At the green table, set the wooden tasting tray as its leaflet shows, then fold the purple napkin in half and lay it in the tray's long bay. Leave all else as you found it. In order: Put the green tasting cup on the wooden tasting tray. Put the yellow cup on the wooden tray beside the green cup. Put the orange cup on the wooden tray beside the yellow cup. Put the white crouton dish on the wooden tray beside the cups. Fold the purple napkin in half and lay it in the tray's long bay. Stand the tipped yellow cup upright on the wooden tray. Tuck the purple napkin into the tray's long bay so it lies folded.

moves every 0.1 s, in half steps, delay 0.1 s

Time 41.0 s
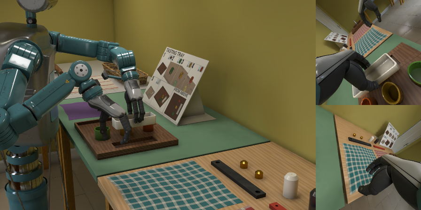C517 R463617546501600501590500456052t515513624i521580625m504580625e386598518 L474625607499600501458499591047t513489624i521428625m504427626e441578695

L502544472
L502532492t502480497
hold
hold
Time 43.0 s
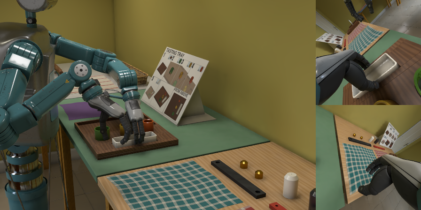C517 R463617546501600501590500456052t515513624i521580625m504580625e386598518 L474639601499600500459500591047t514490624i521428625m504428626e438585689

R522496504500492500500 Lt502484498i500509498m500506498
R546492510500482500500 Lt501495500i500503500m500502500
R562496522500472500500 L500498500t500501500i500499500m500499500
R562502540500466500500 Lt500501500i500499500
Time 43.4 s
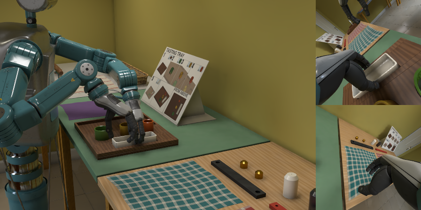C517 R471616548500600501595500467052t515513624i521580625m504580625e392593516 L474639601500600500459500591049t515491624i521427625m504427626e438585689

R544504566500464500500 L500494500t500501500i500498500m500498500
R524504588502464498500 L498488502t500502500i500498500m500498500
R512502592502466498500e550456498 L494474508t500505500i500493500m500493500
R510500586502468500500e554504516 L490464514t500508500i500487500m500486500
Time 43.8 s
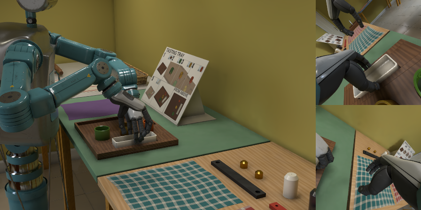C517 R477617562500600500599500489052t515513624i521580625m504580625e400583514 L474637601499600500459500591054t515493624i521425625m504424626e438585690

R512500588502468500500 L478460530500504500500t500504500i500488500m500488499
R514500598502466498500 L458464556500510500500t501500500i500493500m500493499e512482574
R514500602500464498500 L442472578500516500500t501497500
R512498604500462500500 L434488588502518502500t500499500
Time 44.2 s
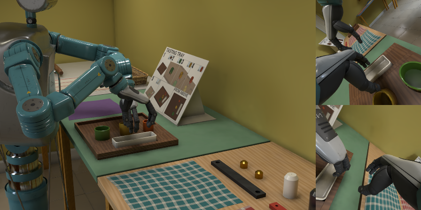C517 R480617581500600501599500513052t515513624i521580625m504580625e413590520 L467629609500600500463500593069t515495624i521412626m504412625e440581700

R512498602500462500500 L432496588500520502500t500499500
R514500600500464500500 L432500588500522502500
R514500600500464500500 L434500592500522502500e476498598
R514500600500464500500 L440502596502522502500
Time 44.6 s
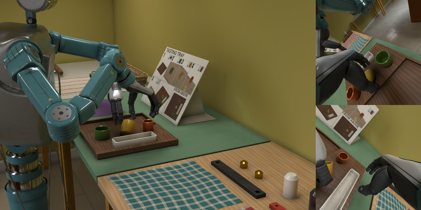C517 R483617603500600500592500540052t515513624i521580625m504580625e427600534 L453628628500600500477500597068t515495624i521412626m504411625e438582721

R512500600502464500500 L450502600502522502500
R512500600502462500500 L458502602500522502500
R514500600500462498500 L468500606500522502500
R514500600500464498500 L478502610500520500500
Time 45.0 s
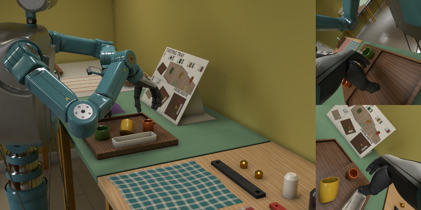C517 R486617627500600500575500566052t515513624i521580625m504580625e441603553 L443628653500600500494500600068t515495624i521412626m504411625e427580747

R514500600502464500500 L486504610500520500500
R514500600502464500500 L490506610502522502500e432484572
R514500600500464500500 L494516604502520502500e436488558
R512500600500464500500 L498530592500516500500e442498544
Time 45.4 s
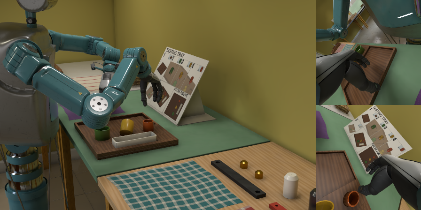C517 R489617648499600500555501584052t515513624i521580625m504580625e449601570 L440629675501600500509500600068t515495624i521412626m504411625e412578762

R512502600500464498500 L498542568500512500500
R514506598502464498500 L498544538
R514520592502464500500 L500534516
R512540584500464500500 L500516504
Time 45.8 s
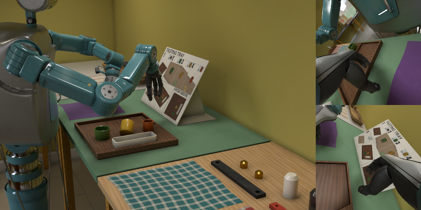C517 R492618667500600500534500594052t515513624i521580625m504580625e453597584 L440637685500600500515500599068t515495624i521412626m504411625e406580766

R508560564500470498500
R504576536502480498500
R502576512502490500500
R502562502
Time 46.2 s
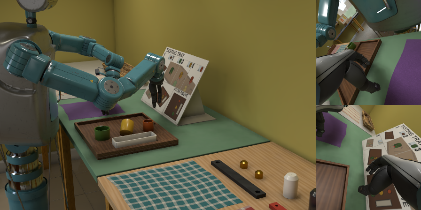C517 R493633678499600500514500599052t515513624i521580625m504580625e451598598 L440638685501600500514500599068t515495624i521412626m504411625e406581766

R500538500
R500516500
hold
R500500500
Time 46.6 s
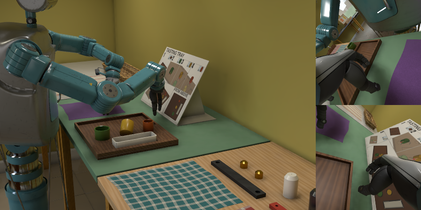C517 R493638679500600500514500599052t515513624i521580625m504580625e450600598 L440638685501600500514500599068t515495624i521412626m504411625e406580766

hold
B499500504
B497500514
B494499528
B491499541
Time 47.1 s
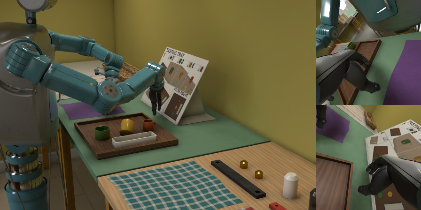C517 R492638681500600500513500599052t515513624i521580625m504580625e450600600 L439638686500600500513500599068t515495624i521412626m504411625e403580767

B488499553
B485499563
B484499569
B484499572
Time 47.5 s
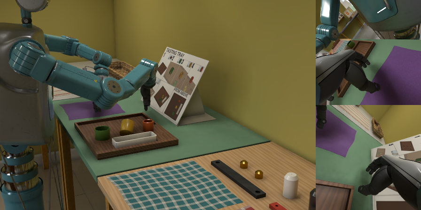C517 R479638700500600500497500600052t515513624i521580625m504580625e451600614 L426638697501600500497500600068t515495624i521412626m504411625e378580772

B484499571
B485499568
L500500500 B486499561
B488499552
